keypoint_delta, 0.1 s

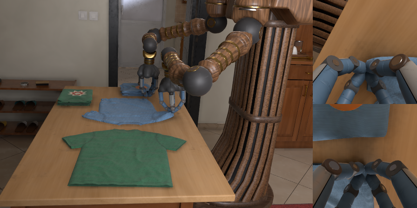R -23 543 1754, 0 100 5, 79 4 -61, 11, tips 0 -15 178, 14 -1 179, 1 15 178, -14 0 179. L 114 549 1508, 14 99 2, -7 3 -100, 2, tips 0 12 174, 9 1 172, 0 -9 173, -10 0 172. Base. Camera 584, 2 33 94, 100 -5 0

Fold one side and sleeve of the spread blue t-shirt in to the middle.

R499499501483499505516500493t500491500i510500500m500511500r490500500 L500500500501500504500500495t500487492i482499487m500520486r519500487 B500500500
